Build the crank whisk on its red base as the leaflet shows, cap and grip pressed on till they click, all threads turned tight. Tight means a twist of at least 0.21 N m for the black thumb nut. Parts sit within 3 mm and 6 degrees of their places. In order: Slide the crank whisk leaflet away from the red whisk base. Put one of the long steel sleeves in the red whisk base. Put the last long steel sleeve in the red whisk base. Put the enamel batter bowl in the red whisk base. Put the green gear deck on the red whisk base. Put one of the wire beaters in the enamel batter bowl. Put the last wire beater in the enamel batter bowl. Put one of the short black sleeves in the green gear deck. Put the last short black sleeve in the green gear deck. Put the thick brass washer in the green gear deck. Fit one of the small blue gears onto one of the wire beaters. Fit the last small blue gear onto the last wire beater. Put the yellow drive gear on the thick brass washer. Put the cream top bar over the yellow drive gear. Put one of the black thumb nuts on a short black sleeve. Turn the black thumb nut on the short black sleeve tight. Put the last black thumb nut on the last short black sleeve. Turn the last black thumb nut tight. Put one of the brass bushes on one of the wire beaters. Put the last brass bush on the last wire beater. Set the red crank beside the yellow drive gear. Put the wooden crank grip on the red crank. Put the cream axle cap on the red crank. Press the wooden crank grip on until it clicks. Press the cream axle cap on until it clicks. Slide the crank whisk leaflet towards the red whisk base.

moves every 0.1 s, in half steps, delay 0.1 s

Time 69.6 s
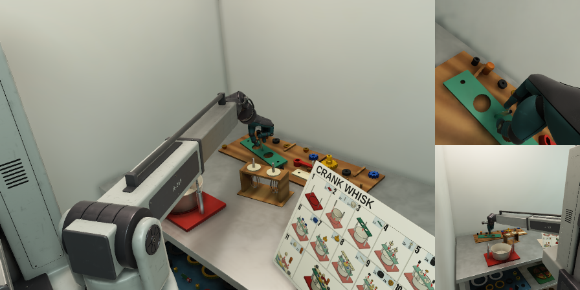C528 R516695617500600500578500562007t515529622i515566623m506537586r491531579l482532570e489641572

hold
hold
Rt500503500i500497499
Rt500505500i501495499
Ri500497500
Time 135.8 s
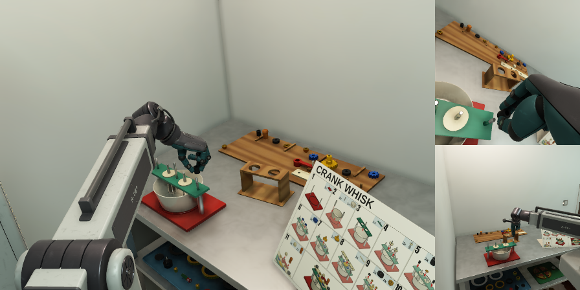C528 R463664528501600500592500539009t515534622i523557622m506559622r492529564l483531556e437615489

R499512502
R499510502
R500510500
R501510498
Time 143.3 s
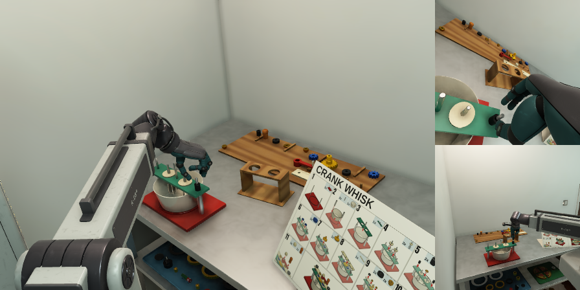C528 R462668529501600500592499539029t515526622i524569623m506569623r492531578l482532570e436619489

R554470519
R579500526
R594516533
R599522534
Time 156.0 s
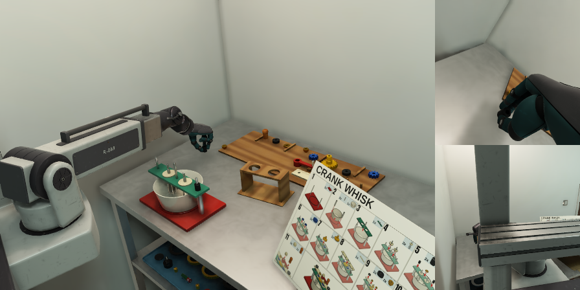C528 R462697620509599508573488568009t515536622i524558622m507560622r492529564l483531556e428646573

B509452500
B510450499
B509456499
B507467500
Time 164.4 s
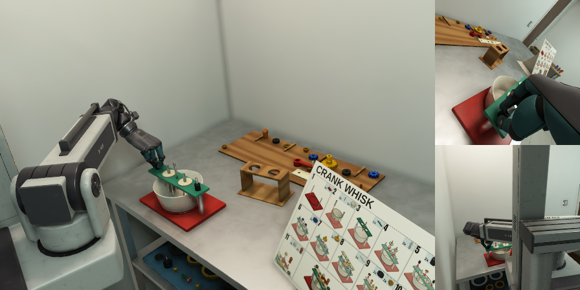C528 R426679566511599495589488455010t515535622i524558622m506561623r492529564l483531556e395631553

Rm500501500r500500499
Rt500499500i500501500m500501500r500500499
Rt500499500i500502501m500502500
Rt500495500i500506501m500506500r500500501l500500501
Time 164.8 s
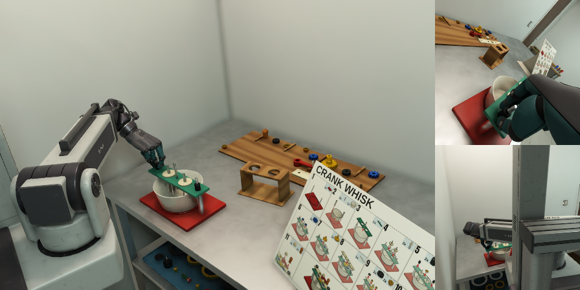C528 R426679566511599495589488455013t515533622i524560622m506562623r492529564l483531556e395631553

Rt500492500i500510501m500508500r499501507l500500506
Rt500494500i500508500m500506500r499501506l500500510
Ri500504500m500502500l500499508
Rr500501503l500501507
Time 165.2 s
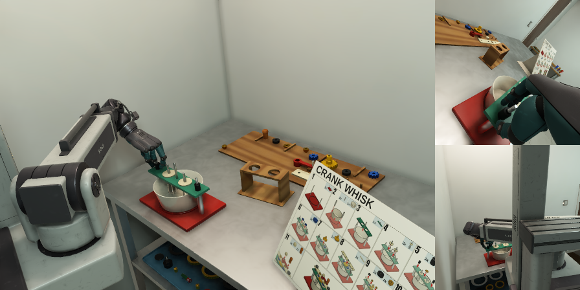C528 R426679566511599495589488455028t515527622i524569623m506570623r492530571l483531563e395631553

Rr500501503l500501504
R503492500r500501503l500502504
R503478500r500501503l500501502
R504470498r500501503l500501502
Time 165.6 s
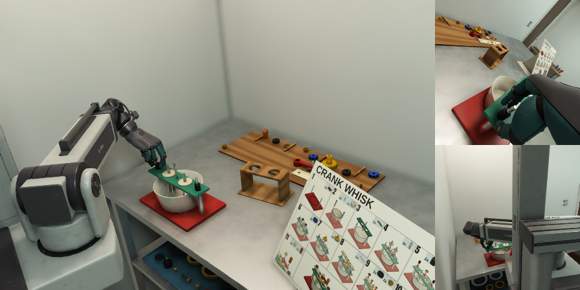C528 R426678566511599495589488455028t515526622i524569623m506569623r492531575l482532567e395630553

R504468498l500501502
R503478500
R503490500l500500502
R503498500
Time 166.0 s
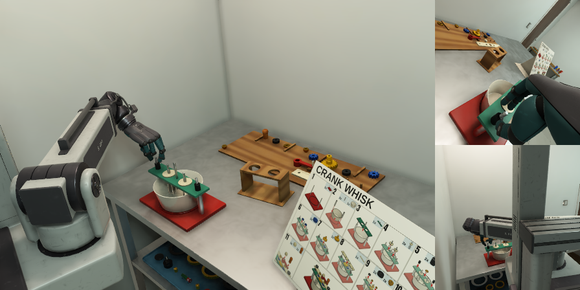C528 R426672566511599495589488455028t515526622i524569623m506569623r492532578l482533569e395626553

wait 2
Rt501498500i500503500m500499500
Rt500490502i498512500m499491496
Rt500478502i496524498m499481486
Rt500469500i496529496m499473476
Rt500473498i494523495m500477470
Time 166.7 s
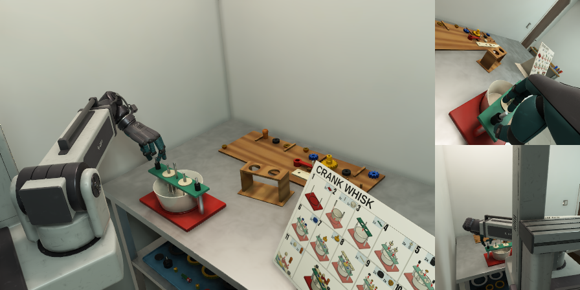C528 R426672566511599495589488455038t515517624i522580623m506561619r492532578l482532570e395626553

Ri495513497m501488482
Rm501494490
Rm501497494
hold
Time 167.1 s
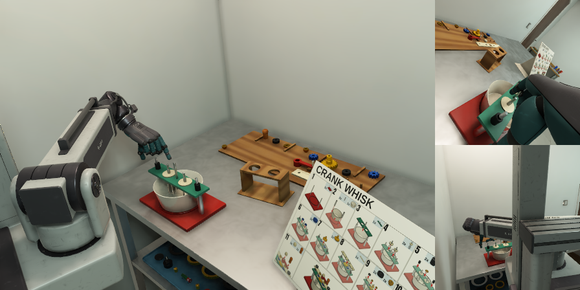C528 R426672566511599495589488455065t515491622i516603619m506539592r492532578l482532570e395626553

R503494500
R503486500
R503488500
R503494500
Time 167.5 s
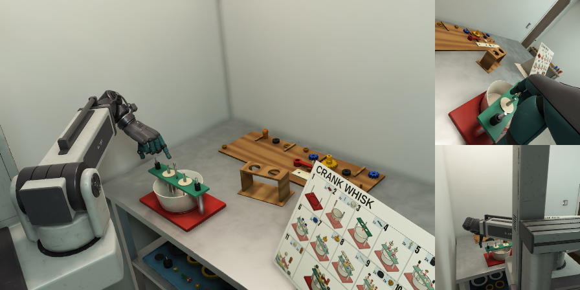C528 R426671566511599495589488455064t515491622i516603619m506536587r492532578l482532570e395624553

hold
hold
hold
B499504500
B498513500
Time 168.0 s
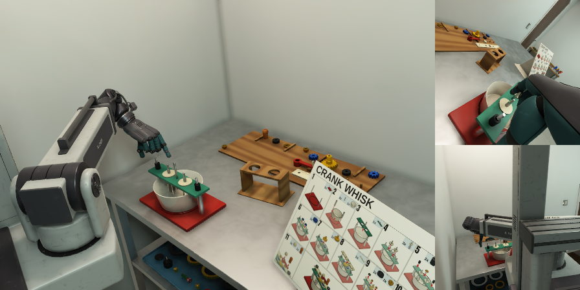C528 R426670566511599495589488455064t515491622i516603619m506536587r492532578l482532570e395624553

B497522500
B496523500
B497515500
hold
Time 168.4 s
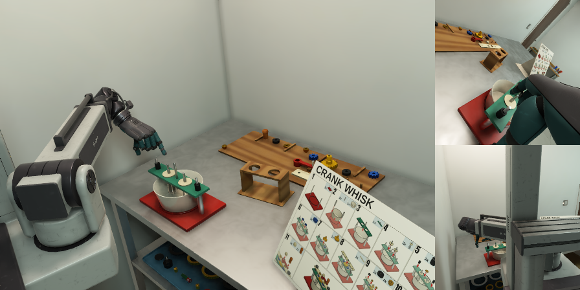C528 R421671572511599495589488455064t515491622i516603619m506536587r492532578l482532570e390624558

hold
hold
hold
R503500503t501501500
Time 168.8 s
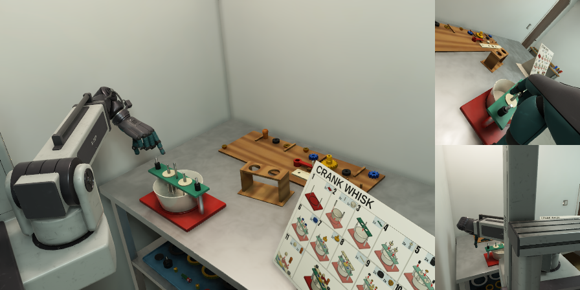C528 R420670572511599495589488455064t515491622i516603619m506536587r492532578l482532570e389624559

R521504506500494500500t501505500i500497501
R540508515502488501500t500509500i499494502
R562514525500480503500t500511500i500491502
R579518533500474503500t500510499i500490502
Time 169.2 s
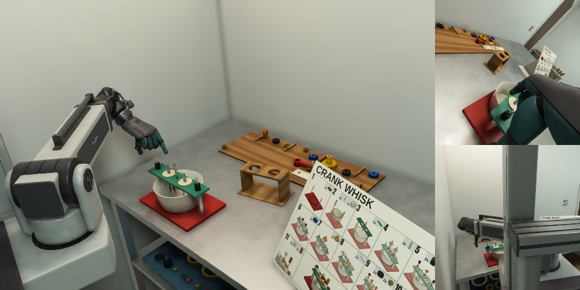C528 R424671574511599495590488459058t515495622i516601619m506536587r492532578l482532570e392625559

R589520537502472501500t500511492i500491498
R593520538502470501500t500511487i500492494
R596520540502470501500t500509487i500491489
R596520540502468501500t501509491i501490486
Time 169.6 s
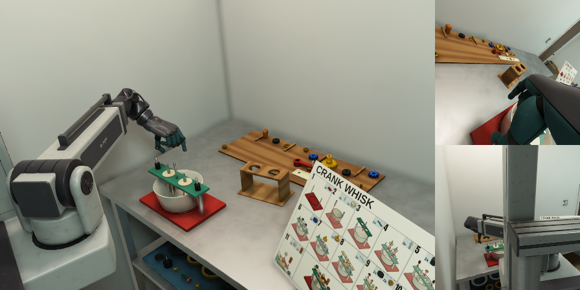C528 R441675582509600497597490478038t515510615i515589619m506536587r492532578l482532570e405627561

R596520540502468501500t501509494i501490489
R595522539502470501500t501505497i501490494
R595522539502470501500t500505497i500496498
R596520540502468501500t500503499i500497500
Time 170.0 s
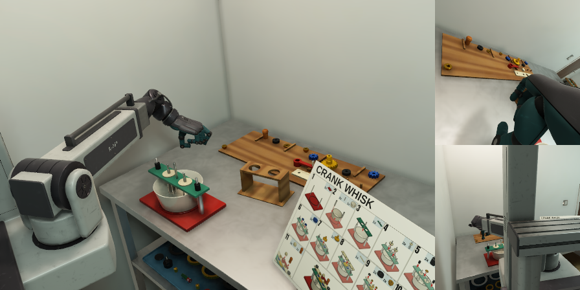C528 R461680591508600499600492500021t517520606i516576605m506536587r492532578l482532570e422630564

R596520540502468501500i500498499m500500499r500499499
R596522540502470501500t501505499i501494498m500499497r500499497l501500498
R595522539500470503500t500501500i500499500m500501500r500499500l501500500
R594522540500470503500t500499500m500501501l500500501
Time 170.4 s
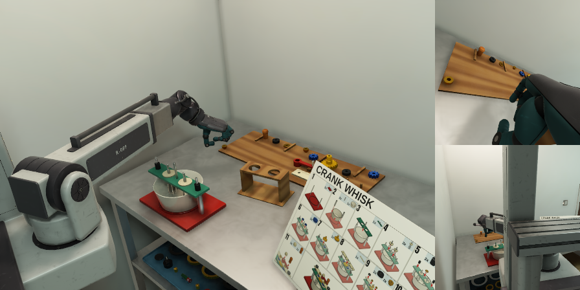C528 R481685600506600501597494522016t517523604i517573605m506536586r492531578l482532570e441634567

R595520542502470501500t500498500m500501502
R596520540502468501500
R596522540500468503500
R595522539500470503500
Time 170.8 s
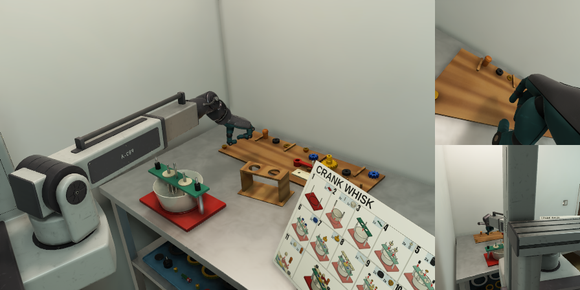C528 R500689609503600501590496544017t517523604i517573605m507536587r492531578l482532571e462637572

R596522540500470500500
R594522540500470500500
R595522542500470503500
R594520540500470503500
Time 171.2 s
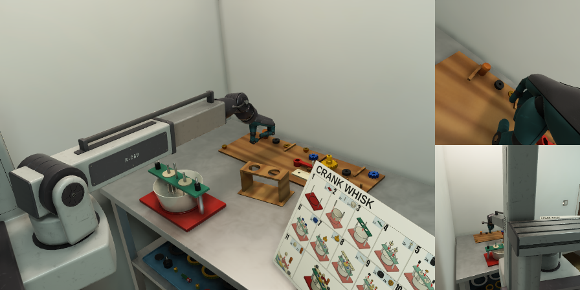C528 R520694618502600500578498563017t517523604i517573605m507536587r492531578l482532571e485641578

R585518536500472500500
R570514529500476500500
R550510521502484501500
R531506513502490501500
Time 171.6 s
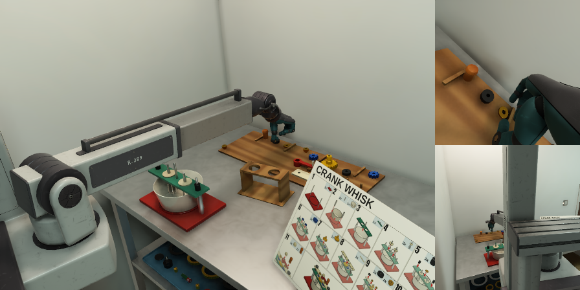C528 R537698626500600500564500577017t517523604i517573605m507536587r492531578l482532571e506644584

R515502504
hold
hold
hold
hold
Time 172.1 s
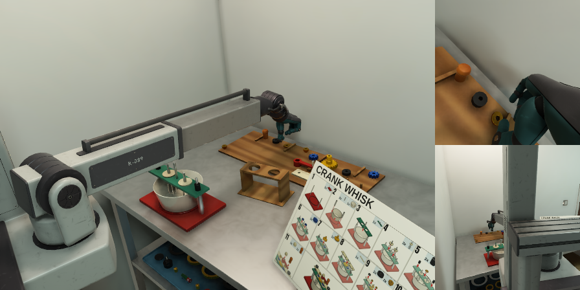C528 R541699628500600500560500580017t517523604i517573605m507536587r492531578l482532571e511645585

R501502498500502500500
R503506497500506500500
R503510497500508500500
R501510498500508500500
R503512497500508500500
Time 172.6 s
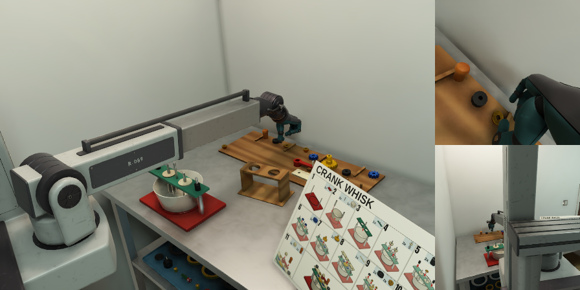C528 R542700627500600500563500578017t517523604i517573605m507536587r492531578l482532571e510646585

R501512496500510500500
R501512496500510500500
R503510497500508500500
R504510495500508500500
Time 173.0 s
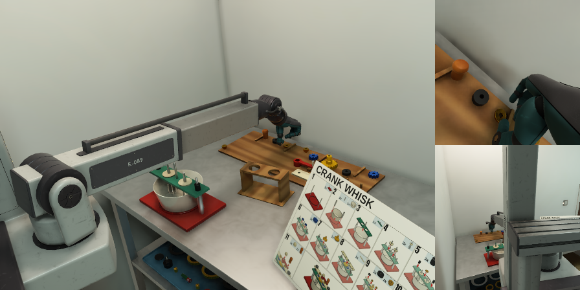C528 R542703627500600500568500573017t517523604i517573605m507536587r492531578l482532571e509649586

R503510497500510500500
R503510497500508500500
R501508498500504500500
R500508497
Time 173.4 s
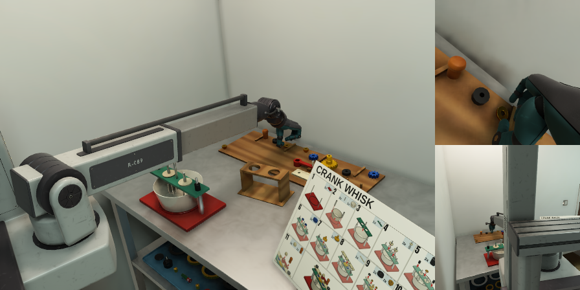C528 R542705627500600500573500569017t517523604i517573605m507536587r492531578l482532571e508651586

R500508497
R501506498
R501506498
R501508498
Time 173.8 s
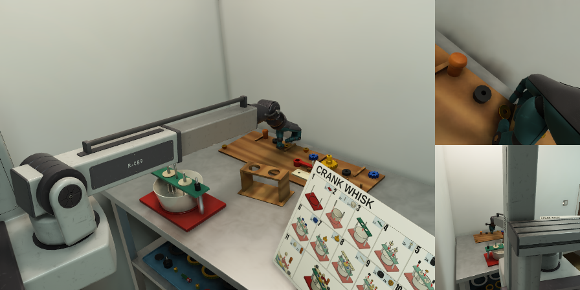C528 R542707627500600500573500568017t517523604i517573605m507536587r492531578l482532571e508652586

R501508498
R501506498
R501506498
R501506498
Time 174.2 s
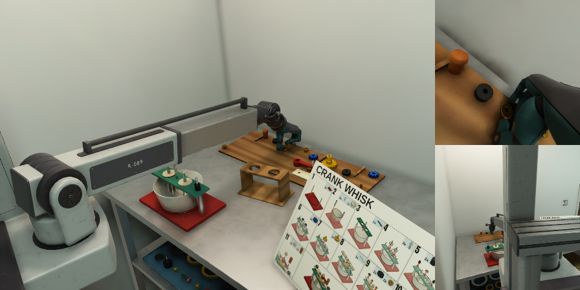C528 R542709627500600500573500568017t517523604i517573605m507536587r492531578l482532571e508654586

R501500498
R501498498
hold
hold
hold
